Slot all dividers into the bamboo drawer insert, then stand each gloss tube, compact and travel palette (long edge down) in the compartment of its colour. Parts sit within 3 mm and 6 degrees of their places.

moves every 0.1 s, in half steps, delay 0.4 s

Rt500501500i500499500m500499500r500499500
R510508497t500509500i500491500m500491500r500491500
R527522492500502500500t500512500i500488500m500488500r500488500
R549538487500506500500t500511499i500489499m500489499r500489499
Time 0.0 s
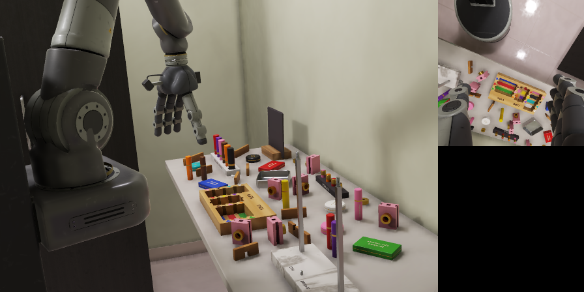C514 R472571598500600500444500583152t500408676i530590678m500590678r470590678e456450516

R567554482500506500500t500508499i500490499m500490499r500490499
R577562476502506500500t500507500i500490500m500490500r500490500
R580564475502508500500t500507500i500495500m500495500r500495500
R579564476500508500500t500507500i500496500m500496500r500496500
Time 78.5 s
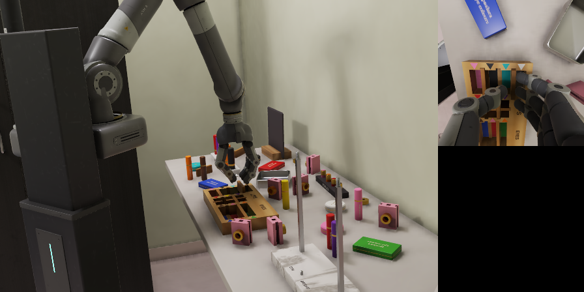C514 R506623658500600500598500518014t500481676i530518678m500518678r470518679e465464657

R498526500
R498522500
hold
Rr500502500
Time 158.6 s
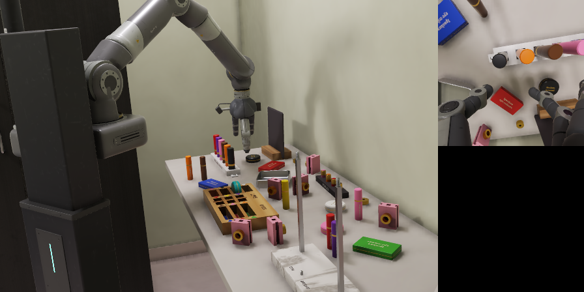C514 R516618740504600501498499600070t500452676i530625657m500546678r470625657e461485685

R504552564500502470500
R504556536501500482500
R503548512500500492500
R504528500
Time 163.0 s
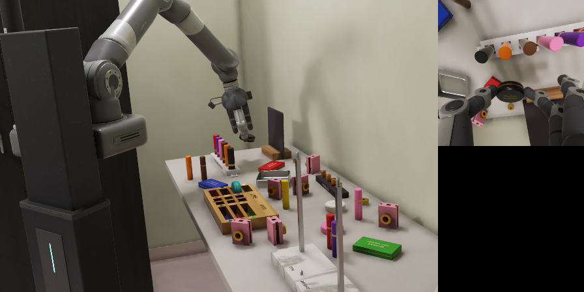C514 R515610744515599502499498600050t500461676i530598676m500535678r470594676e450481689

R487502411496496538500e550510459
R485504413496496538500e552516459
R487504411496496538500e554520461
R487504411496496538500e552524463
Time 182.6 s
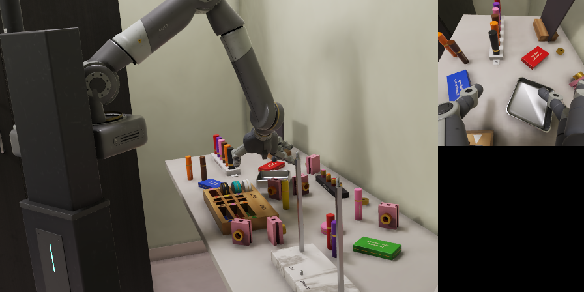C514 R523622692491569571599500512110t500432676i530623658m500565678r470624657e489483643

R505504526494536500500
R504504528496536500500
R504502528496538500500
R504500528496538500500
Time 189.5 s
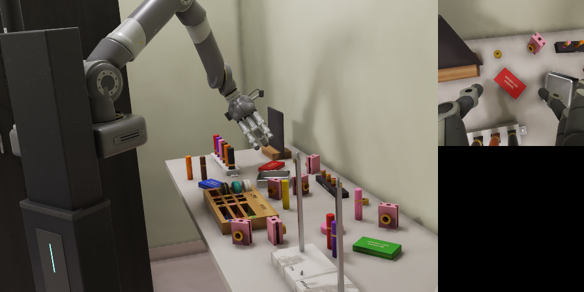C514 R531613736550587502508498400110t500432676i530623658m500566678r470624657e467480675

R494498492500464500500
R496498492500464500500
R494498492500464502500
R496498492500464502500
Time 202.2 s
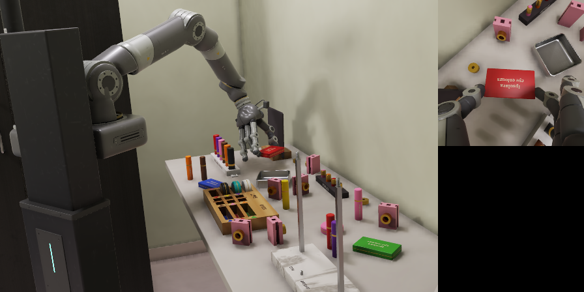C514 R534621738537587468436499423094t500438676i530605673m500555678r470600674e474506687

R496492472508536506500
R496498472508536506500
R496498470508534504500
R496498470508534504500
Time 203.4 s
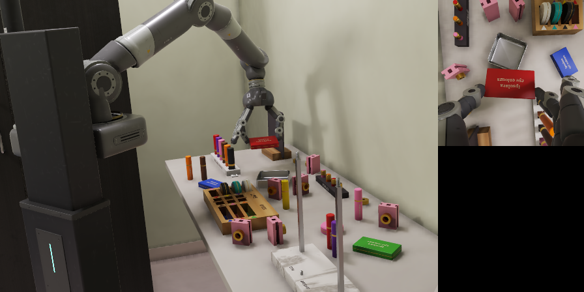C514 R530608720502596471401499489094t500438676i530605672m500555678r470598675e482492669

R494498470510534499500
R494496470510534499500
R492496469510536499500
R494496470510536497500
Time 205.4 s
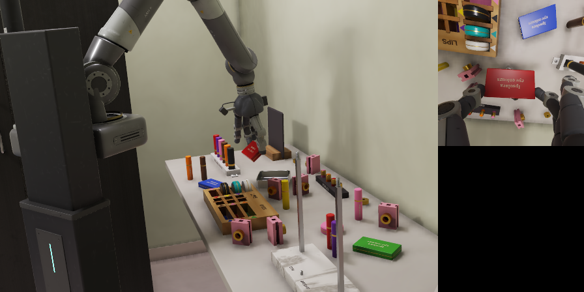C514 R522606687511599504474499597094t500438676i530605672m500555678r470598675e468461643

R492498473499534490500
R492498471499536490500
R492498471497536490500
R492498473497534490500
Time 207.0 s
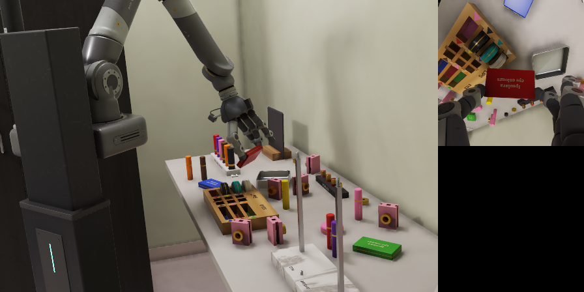C514 R518605667530594482553499585094t500438676i530605672m500555678r470598675e445457664

R493498476490534493500e490518531
R493498474490534493500
R493500474490536493500
R496500472490536495500
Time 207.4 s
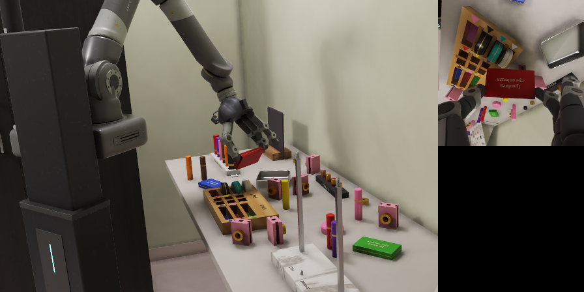C514 R516605662530591471572499570094t500438676i530605672m500555678r470598675e441460670

R495498474490534495500
R495498474490534495500
R493500474490534497500
R496498472490536499500
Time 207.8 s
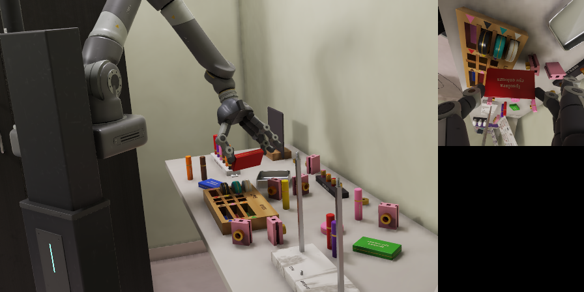C514 R514604655523587455590499544094t500438676i530605672m500555678r470598675e440464677

R498498472490536499500
R498500472488534499500
R496500472488534501500
R495498474490536501500
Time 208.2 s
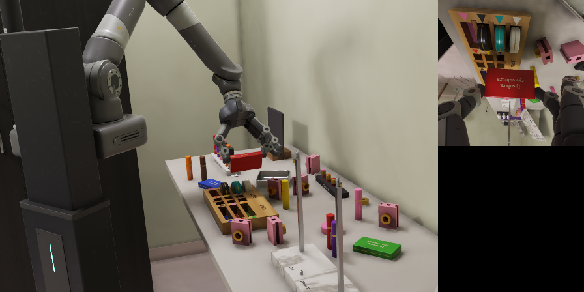C514 R513604649511582444598499518094t500438676i530605672m500555678r470598675e442469681

R496498472490536501500
R496500470490534501500
R496500470490534503500
R498498470490536503500
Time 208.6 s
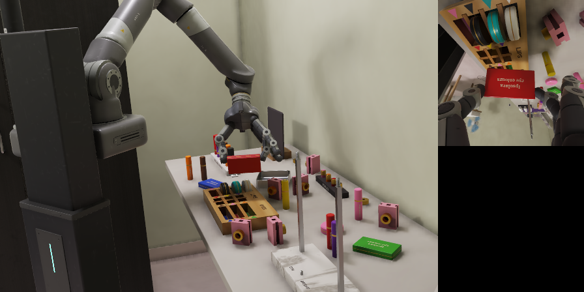C514 R512604642495577437600499491094t500438676i530605672m500555678r470598675e448476685

R498498472492534504500
R498500472492534506500
R496500470492536506500
R498498470492536506500
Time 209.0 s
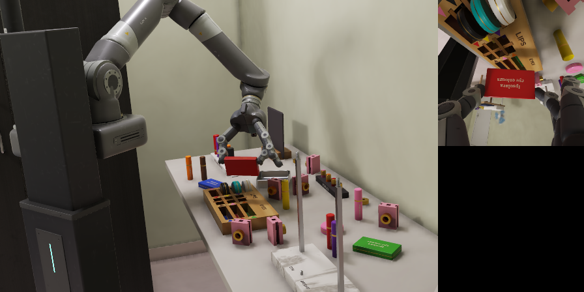C514 R510603636478573435595499467094t500438676i530605672m500555678r470598675e456482686

R498498468492534508500
R496500468492534508500
R496500470494536508500
R496498470494536508500
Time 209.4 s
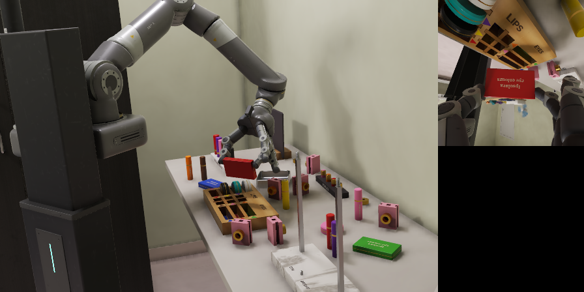C514 R509603629456567440580499440094t500438676i530605672m500555678r470598675e467489684

R496498468494534508500
R496500468495534510500
R494504468495534510500
R496518468495534510500
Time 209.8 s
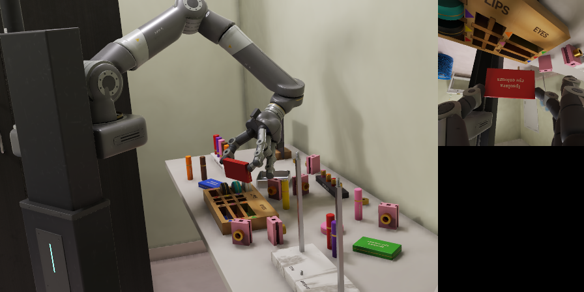C514 R508603623437560451561499420094t500438676i530605672m500555678r470598675e477496678

R496536472498532508500
R495560478500524506500
R497574486500516504500
R498566494
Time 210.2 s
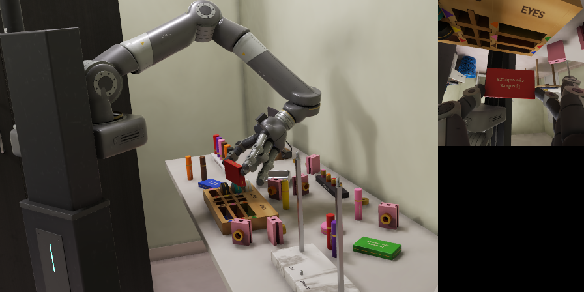C514 R506603616422554468537498407094t500438676i530605672m500555678r470598675e488503669

R498548498500502500500
R498526500
hold
hold
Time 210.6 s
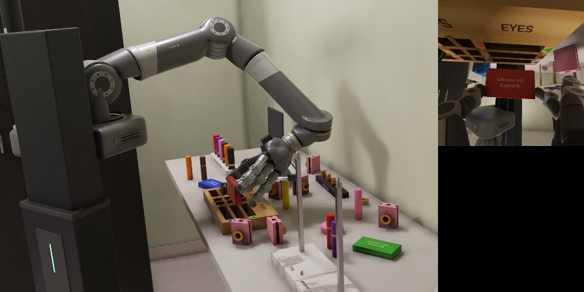C514 R505617612415549481522499402094t500438676i530605672m500555678r470598675e498516660

R500498500
hold
R504504498502498498500
R508512496502498496500
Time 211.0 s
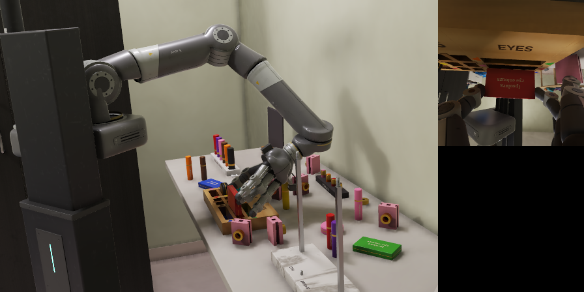C514 R505622612415549481521499402094t500438676i530605672m500555678r470598675e499521659

R506522496
R502528498
R500530500
R500526502
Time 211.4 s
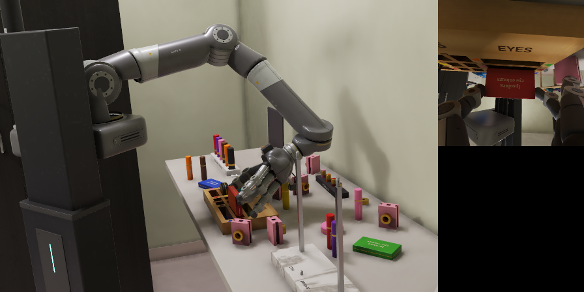C514 R506622611416550481522500402094t500438676i530605672m500555678r470598675e499521659

R498516500
hold
R500498500
hold
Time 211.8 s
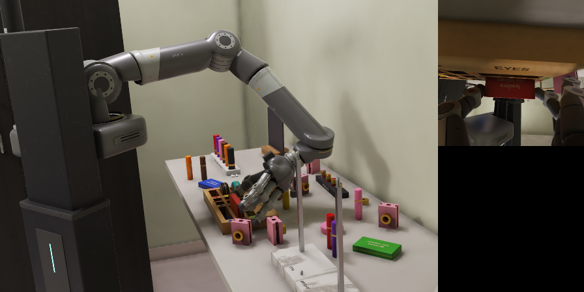C514 R507629611416551481522500402094t500438676i530605672m500555678r470598675e501525658

hold
hold
Rt500508500i500501499m500487499
Rt500499500i500501500m500499500
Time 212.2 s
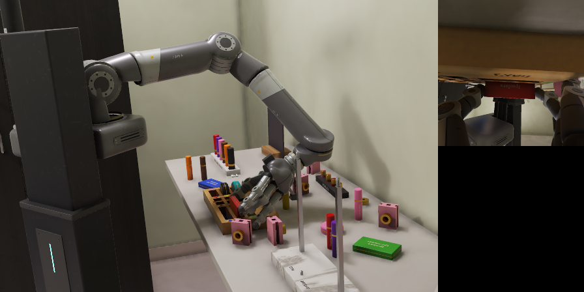C514 R506630611416551481522500402094t500438676i530605672m500555678r470598675e501527658

Rt500498500m500501500
Rt500497500i500502499m500502500
Rt500497500m500504500
Rt500493500i500506496m500509500r500508496
Rt500492500i500511492m500511500r500515491
Rt500495500i500513490m500508500r500515490
Ri500513490r500512491
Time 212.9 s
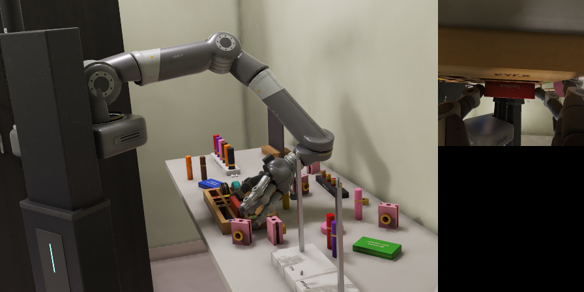C514 R506630611416551481522500402098t500436676i530605672m500557678r470598675e501527658

Ri500509492r500512490
Ri500506495r500511491
Ri500503497
Ri500502498
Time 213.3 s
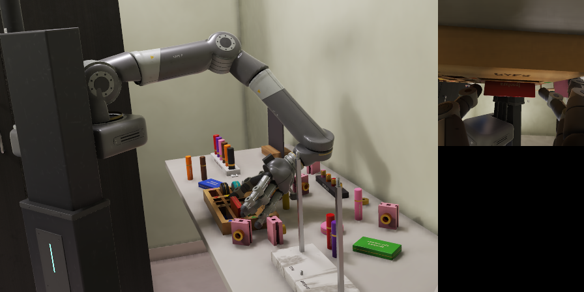C514 R506630611416551481522500402115t500429676i530614666m500567678r470610669e501527658

Rr500502498
hold
hold
R500478500r500501500
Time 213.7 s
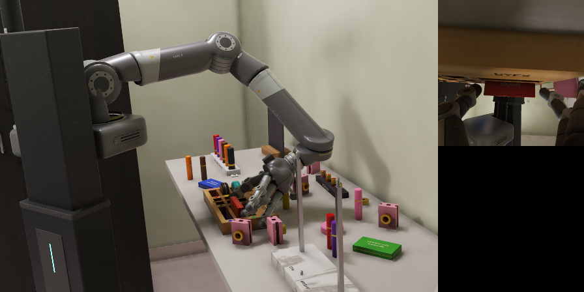C514 R506630611416551481522500402115t500430676i530624658m500568678r470621659e501527658

R500454500t500504500m500497500
R498428506502492496500t500512500m500489500
R493416514502484494500
R489436523502476492500t500510500m500489500
R486466529503470490500m500489500
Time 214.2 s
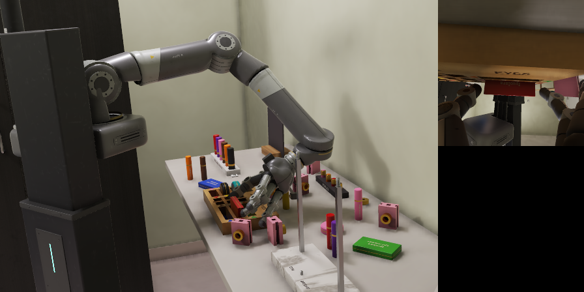C514 R506628611416551481522500402115t500429676i530624657m500568678r470625656e500525658

R486484531505466490500t500504500m500489500
R484488531505464488500t500505500m500495500
R484488529505464488500t500508500m500495500
R484488529507466488500t500509500
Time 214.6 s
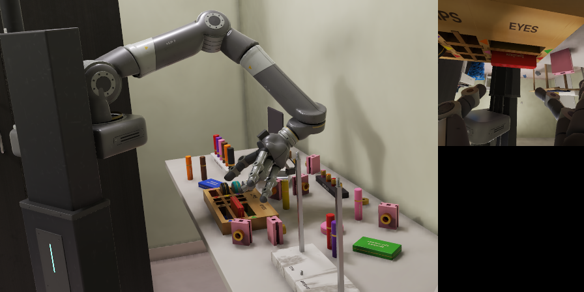C514 R506614613420555475530500405097t500439676i530624657m500559678r470625657e493509665

R484488529509466490500t500499500m500495500e434456538
R484488529509466490500t500505499i500496504m500485498r500497502e432454532
R484488529509464490500t500501500i500501500m500498500r500499500
R484488529511464491500t500510499i500496503m500490498r500498501
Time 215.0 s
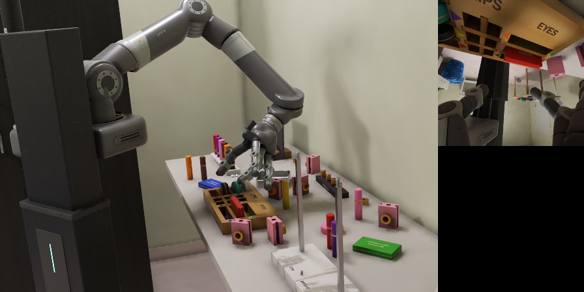C514 R502610620437563456557499418081t500444676i530624657m500549678r470625657e479498677

R484488527510466493500t500503500i500501499m500507500r500502498
R484488527510466493500i500502498m500506500
R486490527510466493500i500503497
R484490527512466495500i500505496r500501499
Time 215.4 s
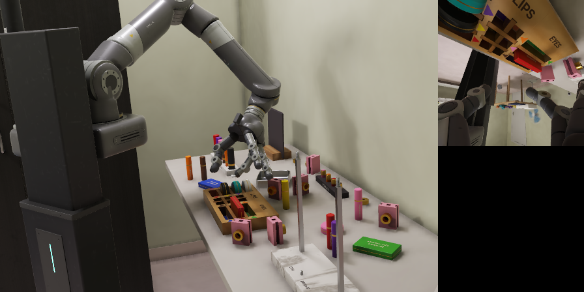C514 R499607626455571446577499436066t500449676i530623658m500539677r470622659e464487684

R484488527512466497500i500505496
R484488527512466497500i500505496
R485488525512466497500
R485488525514466497500
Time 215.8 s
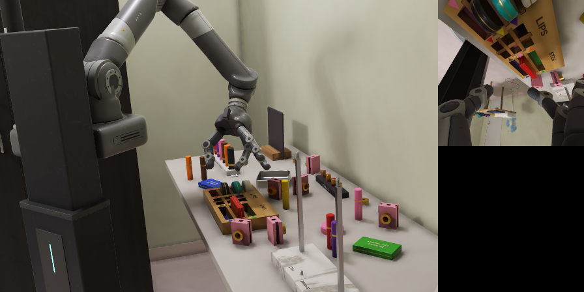C514 R497605632473577443590499456067t500453676i530621660m500544678r470624657e450476684

R485490525514466499500
R487490525512466501500
R487490525512468501500
R486490527514466501500
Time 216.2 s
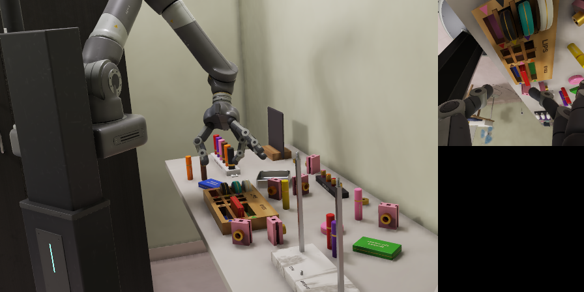C514 R493602639493584446599499485070t500452676i530625657m500546678r470624657e438466680

R487488525514466503500
R487488525514466503500
R487490523512466503500
R487490523512466505500
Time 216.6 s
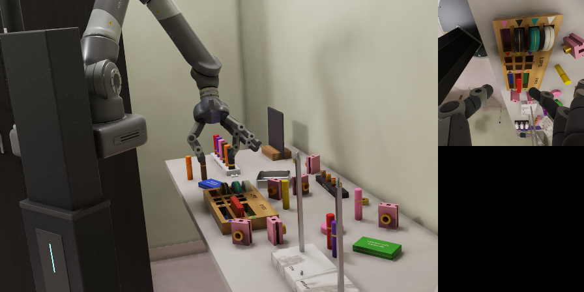C514 R490600645506589455599499511070t500452676i530623658m500546678r470624657e430457671

R487490525512468507500
R489488523512468507500
R489488525512466507500
R487490525512466509500
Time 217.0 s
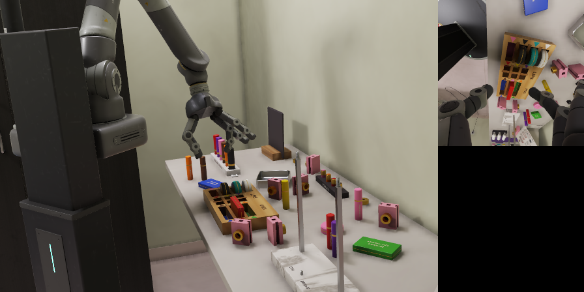C514 R488598650515593466594498535070t500452676i530623658m500546678r470624657e426450660

R489490525511466511500
R489490523509466511500
R489490523509466511500
R489490525509466511500
